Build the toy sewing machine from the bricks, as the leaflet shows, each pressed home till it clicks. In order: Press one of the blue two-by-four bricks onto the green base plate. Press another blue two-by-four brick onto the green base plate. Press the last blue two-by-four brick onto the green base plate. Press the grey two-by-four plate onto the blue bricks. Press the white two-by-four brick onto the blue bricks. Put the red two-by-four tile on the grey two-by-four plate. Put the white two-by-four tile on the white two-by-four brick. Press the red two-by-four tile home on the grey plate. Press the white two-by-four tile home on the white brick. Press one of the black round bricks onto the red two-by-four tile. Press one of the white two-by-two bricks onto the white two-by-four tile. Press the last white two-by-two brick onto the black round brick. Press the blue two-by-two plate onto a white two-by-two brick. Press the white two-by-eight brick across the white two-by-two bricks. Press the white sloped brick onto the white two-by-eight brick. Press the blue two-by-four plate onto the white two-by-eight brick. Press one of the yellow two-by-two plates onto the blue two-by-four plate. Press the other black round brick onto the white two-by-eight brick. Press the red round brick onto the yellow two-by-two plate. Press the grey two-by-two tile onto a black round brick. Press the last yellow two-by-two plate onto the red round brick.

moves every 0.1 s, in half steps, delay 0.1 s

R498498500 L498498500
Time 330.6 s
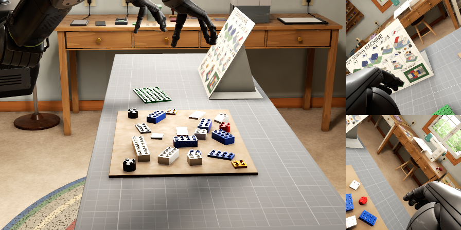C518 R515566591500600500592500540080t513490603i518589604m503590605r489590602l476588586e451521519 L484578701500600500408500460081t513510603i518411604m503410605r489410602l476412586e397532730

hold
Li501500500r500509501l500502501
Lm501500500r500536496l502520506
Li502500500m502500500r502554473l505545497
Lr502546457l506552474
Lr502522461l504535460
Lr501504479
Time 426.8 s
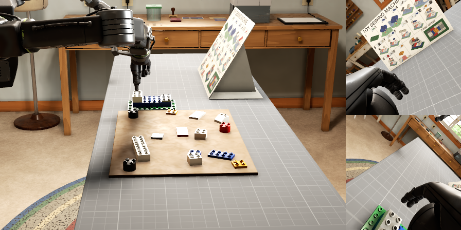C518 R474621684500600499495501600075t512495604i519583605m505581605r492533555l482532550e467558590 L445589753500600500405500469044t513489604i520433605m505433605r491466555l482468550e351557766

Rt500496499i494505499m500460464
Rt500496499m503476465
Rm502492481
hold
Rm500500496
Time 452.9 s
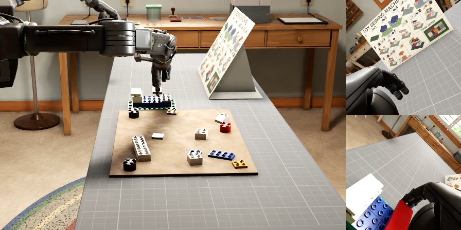C518 R490626684500600500492500600059t513506605i520579607m505577605r492536548l482534543e467565594 L445589753500600500405500469044t513489604i520433605m505433605r491466555l482468550e351557766

hold
R498502498
hold
hold
R498508496504500498500
R496518496508500497500
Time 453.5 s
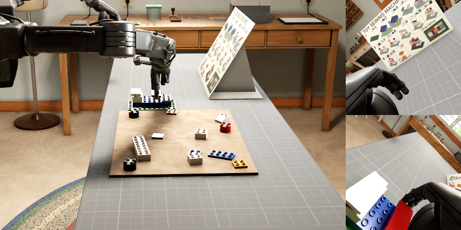C518 R490628684500600500492500600059t513506605i520579607m505577605r492536548l482534543e467566594 L445589753500600500405500469044t513489604i520433605m505433605r491466555l482468550e351557766

R498520498
R502514498
hold
R500502496500500498500
R499500494
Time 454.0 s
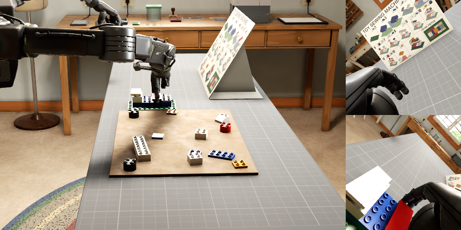C518 R490631684501600503492497600059t513506605i520579607m505577605r492536548l482534543e467569593 L445589753500600500405500469044t513489604i520433605m505433605r491466555l482468550e351557766

R499500492t498513499i500499500r500501499l500501500
hold
R498502498
hold
R498504500
hold
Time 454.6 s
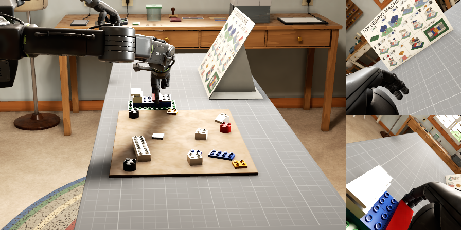C518 R490631683502600503492497600059t512506604i520579606m505577605r492536547l482535543e467569592 L445589753500600500405500469044t513489604i520433605m505433605r491466555l482468550e351557766

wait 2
Rt500507500m500494500
R498500498t500501500i500501500m500500501
R498498498t500499500m500501500
R498494498t500498500i500502500m500502500
R498486498t500498500i500503500m500502499
R498476498t500498500m500502500
R498470498i500499500
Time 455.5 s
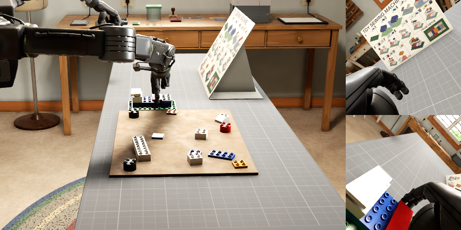C518 R490630683502600503492497600065t512503604i520582606m505579605r492536547l482535543e467568592 L445590753500600500405500469044t513489604i520433605m505433605r491466555l482468550e351557766

R498468498t500496500i500498500r500499502l500499502
R498478498t500496500i500499499r500499503l501498503
Ri500500499r500498506l501498505
Rr500499504
Rt501500500r500500503
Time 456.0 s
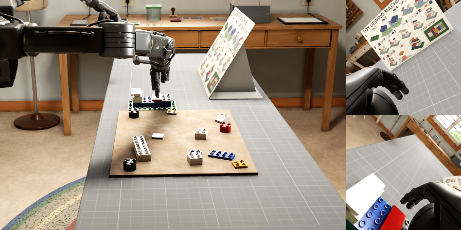C518 R490626683502600503492497600069t512498604i520580606m505580605r492535551l482533547e467566592 L445589753500600500405500469044t513489604i520433605m505433605r491466555l482468550e351557766

Rr500500502l500500501
Rt501503500i500499500m500497500r500499503l500500502
R500496502496500502500t500509500i500493500m500492500
R499496506494498503500t500513500i500489500m500488500
Rt500511500i500490500m500489500
R500500502t500505500i500492500m500495500
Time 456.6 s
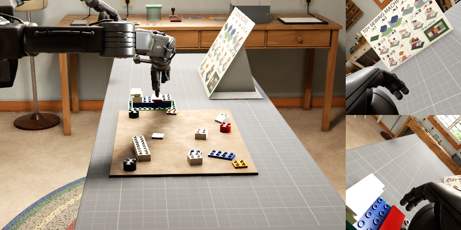C518 R490626684501600501491499600051t513508604i520572606m505571605r492534555l482533550e467566594 L445589753500600500405500469044t513489604i520433605m505433605r491466555l482468550e351557766

Rt500503500i500496500m500496500
R498502498t500504500i500499500
R498502498t501515498i500494499m500492498r500500498l500500499
R498504498t500502500i500498500m500498500r499500500l501500500
R498508498t500497500i500499500m500501500l500500501
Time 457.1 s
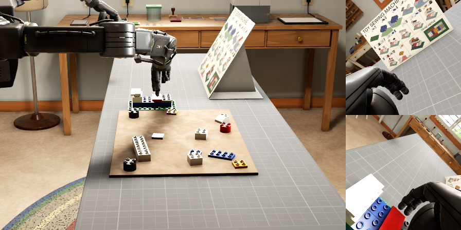C518 R490626684500600500491500600038t513515604i520566606m505565605r492534555l482533550e467566594 L445589753500600500405500469044t513489604i520433605m505433605r491466555l482468550e351557766

R498514498i500502500r500500501l500500501
R498522498e499508508
R498526498
R498526498i500501500
R498532496
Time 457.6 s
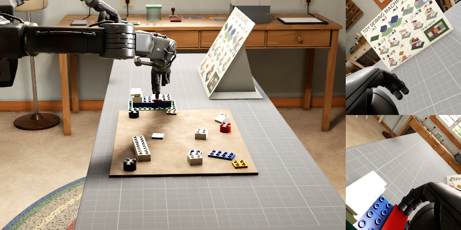C518 R490628685501600501491499600040t513512604i520565605m505565605r492534555l482533550e467567595 L445589752500600500405500469044t513489604i520433605m505433605r491466555l482468550e351556766

R500532496498500502500
Rm501501501
Rt500501501i500502501
R498524496
R499506494i500503501m500502501
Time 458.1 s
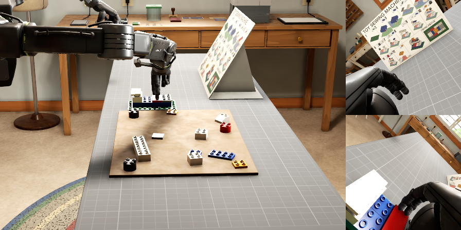C518 R490629685500600500491500600040t512512604i520565605m505565605r492534555l482533550e467568596 L445589752500600500405500469044t513489604i520433605m505433605r491466555l482468550e351556766

R499488494m500502501
R498484496i501503501
R498484498i501503500
Ri500499500
Rm500499500
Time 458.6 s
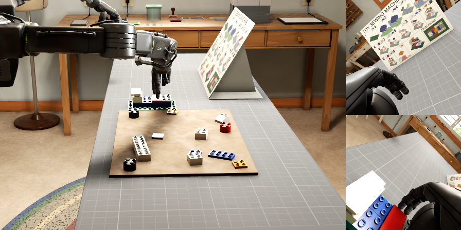C518 R490627685500600500491500600042t512513605i520568606m505567606r492534555l482533550e467566595 L445590753500600500405500469044t513489604i520433605m505433605r491466555l482468550e350557766

hold
R500498498t500497500i500502500m500502500
R500492498t500491500i500508500m500508500
R496480498t500486500i500513500m500513500
R488462497t500483499i500516499m500517499
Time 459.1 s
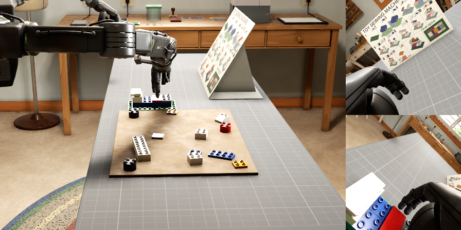C518 R490627684500600500491500600050t512508605i520571606m505571606r492534555l482533550e467566594 L445589753500600500405500469044t513489604i520433605m505433605r491466555l482468550e350557766

R474448496500502500500t500486499i500513499m500513499e499458488
R440454495500504500500
R412472492500506500500
R408494492
R428506494500504500500
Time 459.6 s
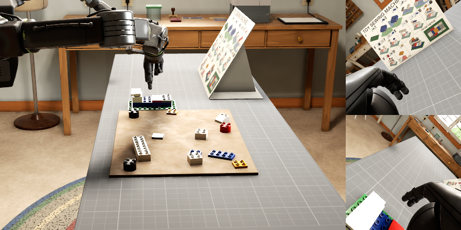C518 R480619684500600500493500600080t512492604i520587605m506586605r492534555l482533550e467556590 L445589753500600500405500469044t513489604i520433605m505433605r491466555l482468550e351557766

R460508497
R482506496
hold
hold
hold
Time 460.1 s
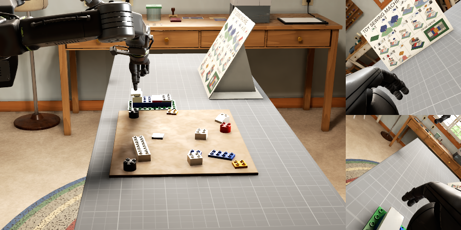C518 R473620683500600500495500600080t512492604i520587605m506586605r492534555l482533550e466554590 L445590753500600500405500469044t513489604i520433605m505433605r491466555l482468550e351557766

R498512498
R498524498
R498528496
R498524496e501512506
R498518496e501512506
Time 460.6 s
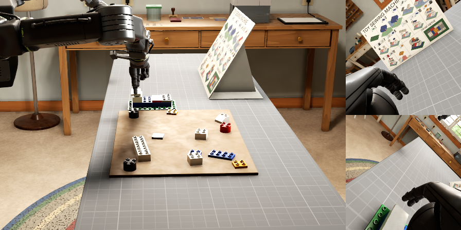C518 R473624683500600500495500600080t512492604i520587605m506586605r492534555l482533550e467556590 L445590753500600500405500469044t513489604i520433605m505433605r491466555l482468550e351557766

R498514498e501510506
Re500504502
hold
hold
hold
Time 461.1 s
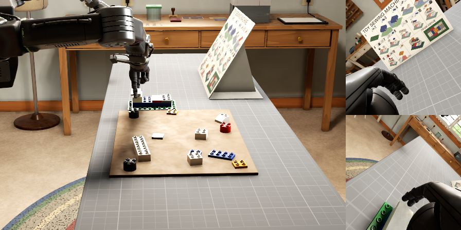C518 R473626683500600500495500600080t512492604i520587605m506586605r492534555l482533550e467557591 L445589753500600500405500469044t513489604i520433605m505433605r491466555l482468550e351557766

hold
Rt500504500i500496500m500497500
Rt500507500i500494500m500494500
hold
Rt500506500i500495500m500494500
Rt500506500i500494500m500494500
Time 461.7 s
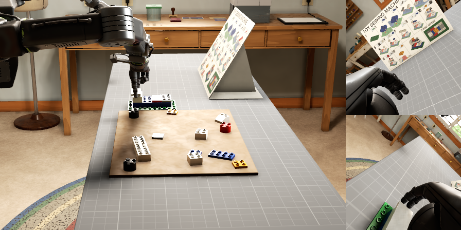C518 R473626683500600500495500600069t512499604i520580605m505580605r492534555l482533550e467557591 L445589753500600500405500469044t513489604i520433605m505433605r491466555l482468550e351557766

Rt500507500i500494500m500494500
Rt500506500i500495500m500495500
Rt500502500i500499500m500499500
Rt501508500i500497500m500497500l500500499
Rt501514501i499494501m500495500r500500498l501500498
Rt501518500i499491501m500492500
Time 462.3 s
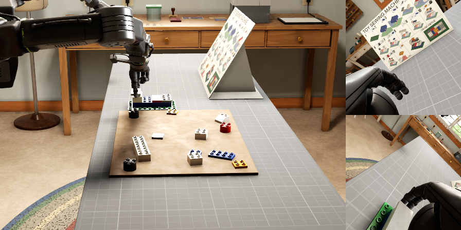C518 R473626683500600500495500600060t513504604i520576605m505576605r492534555l482533550e467557591 L445589753500600500405500469044t513489604i520433605m505433605r491466555l482468550e351557766

Rr500500497l501500498
Ri500490500m500491499l501500498
Rr500500498
Rr500500498l500500498
hold
R498498498t500517499r500500498l500500498
R498490498
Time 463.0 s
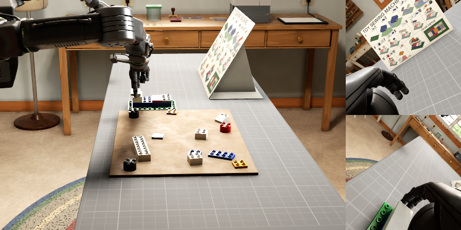C518 R473626683500600500495500600058t513504605i520575606m506575605r492533551l482533546e467557591 L445589753500600500405500469044t513489604i520433605m505433605r491466555l482468550e351557766

R500482498r500500498l500500498
R510474499
R522472498
R542480500t501517499r500501499l500501499
R554494499
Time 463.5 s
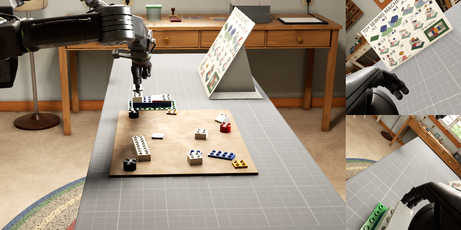C518 R476622683500600500495500600058t512504605i520575606m506575605r492533549l482533544e467557590 L445589753500600500405500469044t513489604i520433605m505433605r491466555l482468550e351557766

R546510500
R526520498e501520508
R508518499r499501499l500501500e501510510
R500510498
hold
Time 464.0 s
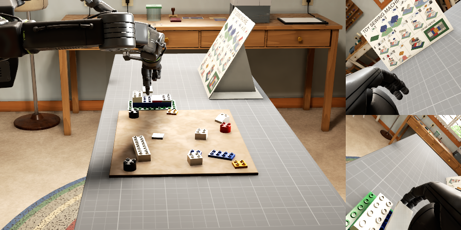C518 R483624684500600500495500600059t512504605i520575606m506575605r492535548l482534543e467560591 L445589753500600500405500469044t513489604i520433605m505433605r491466555l482468550e351557766

hold
hold
R498504496
R496510496
R496522496
R498530496
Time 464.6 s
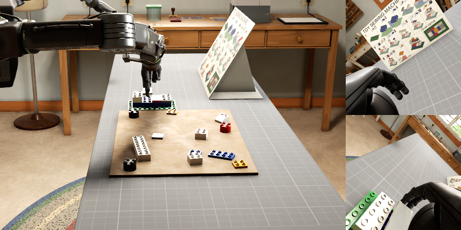C518 R482626683500600500495500600059t512504605i520575606m506575605r491535547l482535543e467561592 L445589753500600500405500469044t513489604i520433605m505433605r491466555l482468550e351557766

R496526496t502517499r500501499
R495516494
R494508495
R496506496
R498506500
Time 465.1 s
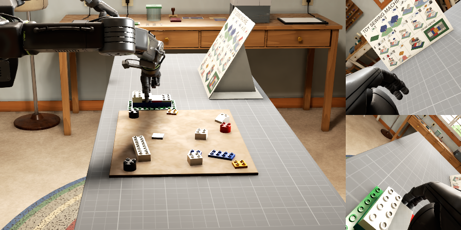C518 R482631683500600500495500600059t513504605i520575606m506575605r491536547l482535543e467564592 L445589753500600500405500469044t513489604i520433605m505433605r491466555l482468550e351557766

hold
R498500504
hold
R498500500
R498502496
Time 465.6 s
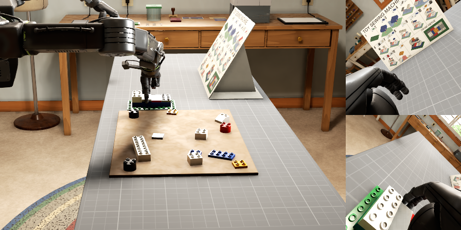C518 R482631684500600500495500600058t513504605i520575605m506575605r491536547l482535543e467564592 L445589753500600500405500469044t513489604i520433605m505433605r491466555l482468550e351557766

hold
R498504496
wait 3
Rt500509500i499496500m500496500
R498500496t500499500i500499500m500499500
R498498496i500501500m500501500
R498496498t500498500i500501500m500501500
R498488498t500498500i500502500m500502500
R498478498t500498500i500503500m500503500
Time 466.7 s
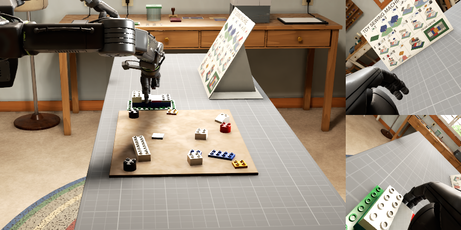C518 R482631683500600500495500600063t513501604i520577605m506577605r491536547l482535543e467564592 L445590753500600500405500469044t513489604i520433605m505433605r491466555l482468550e351557766

R498470498t500497500i500504500m500504500
R498468498i500502500r500500502l500500501e500482502
R500478498i500501500r500499503l501498503
R500488498r500498506l500498505
Rl500499502
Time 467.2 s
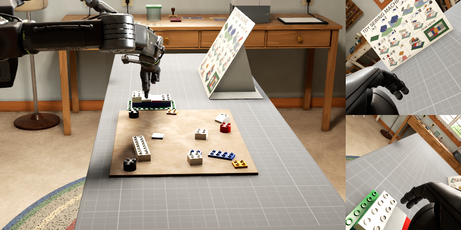C518 R482626683500600500495500600070t513498604i520580605m506581605r491535549l482534545e467561591 L445589753500600500405500469044t513489604i520433605m505433605r491466555l482468550e351557766

Rr500500503l500500501
Rr500500502l501500501
Rt500503500i500497500m499497500r500500503l501500503
R498498498t500509500i500492500m499491500
R498496500502498500500t500513500i500488500m500488500l500500502
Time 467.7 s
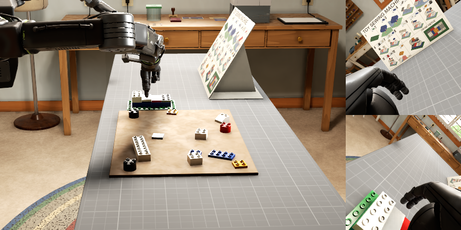C518 R482626684500600500495500600067t513499604i520579605m505580605r492534555l482533549e467561591 L445589753500600500405500469044t513489604i520433605m505433605r491466555l482468550e351557766

R498498500t500509500i500493500m500491500
Rt500510500i499496500r500500499
R498502498t500501500i500498500r500499500
Rt500503500m500498500r500499500
R498502498t501516497i499490499m500491498r500500499l500500499
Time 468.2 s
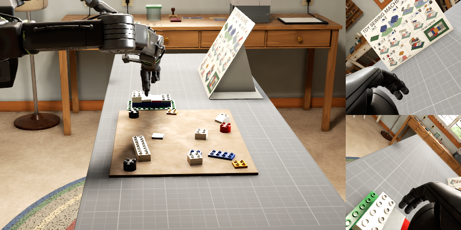C518 R482626684500600500494500600044t513512604i520568605m505569605r492533556l482533550e467561591 L445589753500600500405500469044t513489604i520433605m505433605r491466555l482468550e351557766

R498502498t500501500i500498500m500498500r500501500l501500500
R498508498t500507499i500495499m500496499
R498514498t499492501i501503500m500503501r500500501l500500501
R498522498
R498526498m500502501
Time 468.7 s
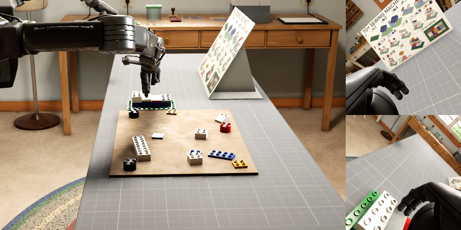C518 R482628684500600500494500600037t512515604i520565605m505565605r492534556l482533550e467563592 L445589753500600500405500469044t513489604i520433605m505433605r491466555l482468550e351557766

R498526498
R498530496
R498530496t500497501i500502501
Rt501496501m500502501
R498528496500500502500
